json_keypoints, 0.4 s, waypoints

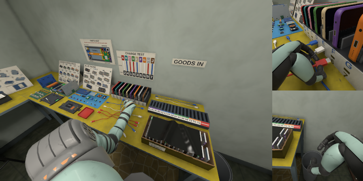R 377 -289 1015, 2 57 -82, 100 -4 0, 14, tips 14 21 91, 14 58 91, 6 37 62. L 484 564 819, 62 16 -77, 23 -97 -2, 5, tips 14 -26 90, 15 -50 92, 5 -38 52. Base. Head 44 35. Camera 84 60 1462, 56 57 -60, 69 -72 -4
{"right": {"points": [373.9, -357.7, 1112.8, 359.9, -288.2, 1014.6, 393.7, -289.4, 1014.7], "thumb": [14.2, 20.8, 90.7], "index": [14.1, 57.9, 91.4], "middle": [5.6, 36.6, 62.3]}, "left": {"points": [409.2, 544.9, 911.1, 486.5, 551.8, 818.7, 480.7, 576.4, 819.1], "thumb": [14.3, -25.9, 90.3], "index": [15.4, -50.2, 91.7], "middle": [5.3, -37.5, 52.2]}, "base": [0.0, 0.0, 0.000], "head": [0.761, 0.609]}

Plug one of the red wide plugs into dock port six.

{"right": {"points": [373.8, -357.6, 1112.9, 359.9, -288.1, 1014.6, 393.6, -289.3, 1014.7], "thumb": [14.2, 20.8, 90.8], "index": [14.2, 58.4, 91.6], "middle": [5.6, 36.6, 62.4]}, "left": {"points": [411.6, 545.9, 907.6, 491.5, 558.7, 818.5, 486.4, 578.0, 818.9], "thumb": [15.1, -34.8, 86.6], "index": [17.0, -41.4, 86.7], "middle": [5.2, -37.5, 52.1]}, "base": [0.0, -0.2, 0.000]}
